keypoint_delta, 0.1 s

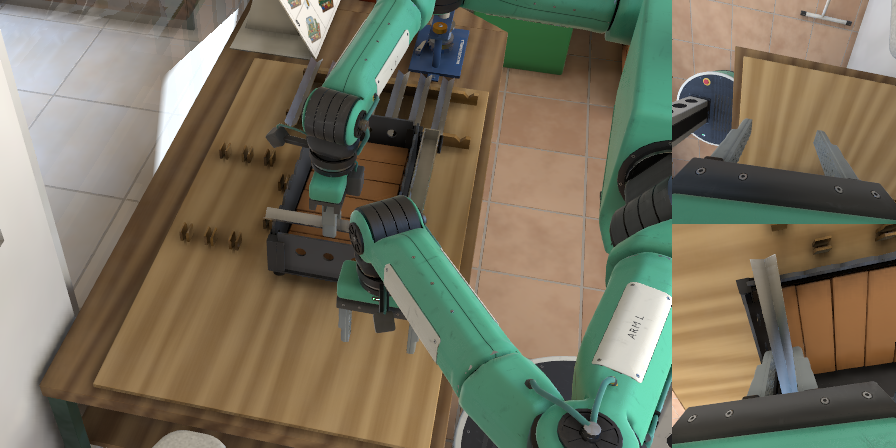R 13 996 1004, 0 100 0, 22 0 98, 23. L 77 980 767, 1 100 0, -98 1 21, 80. Base. Camera 1121, 1 71 71, 100 -2 0

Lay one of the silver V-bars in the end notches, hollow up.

R500502499499500487505499516 L500500500501500500501500500 B500500500
